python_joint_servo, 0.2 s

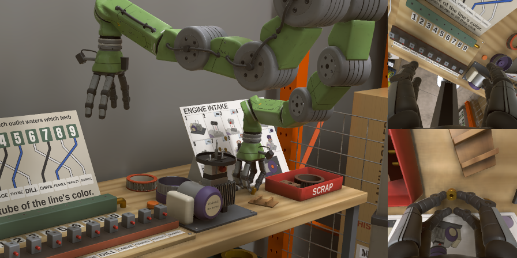R joints 39 8 25 50 149 100 41, 428 -479 23, -1 0 -100, 35 94 0, 15, tips 19 -17 146, 18 14 146, -18 9 144, -18 -9 144. L joints -15 34 51 26 125 141 -122, 628 50 329, 0 0 -100, 14 -99 0, 126, tips 18 74 147, 18 -74 147, -18 -74 147, -18 74 147. Torso joints 847. Base. Camera -260 1416 635, 42 -88 -21, -90 -44 5
right.servo_j([0.678, 0.143, 0.442, 0.870, 2.597, 1.753, 0.707])
right.gripper.move(0.015)
right.move_thumb(0.019, -0.017, 0.146)
right.move_index(0.018, 0.014, 0.146)
right.move_middle(-0.018, 0.009, 0.144)
right.move_ring(-0.018, -0.009, 0.144)
left.servo_j([-0.263, 0.588, 0.884, 0.446, 2.179, 2.466, -2.125])
left.gripper.move(0.126)
left.move_thumb(0.018, 0.074, 0.147)
left.move_index(0.018, -0.074, 0.147)
left.move_middle(-0.018, -0.074, 0.147)
left.move_ring(-0.018, 0.074, 0.147)
torso.move(0.847)
base.move(0.000, 0.000, 0.000)

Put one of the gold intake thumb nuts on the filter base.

right.gripper.move(0.000)
right.move_thumb(0.019, -0.002, 0.140)
right.move_index(0.018, -0.005, 0.138)
right.move_middle(-0.018, -0.004, 0.138)
right.move_ring(-0.018, 0.004, 0.138)
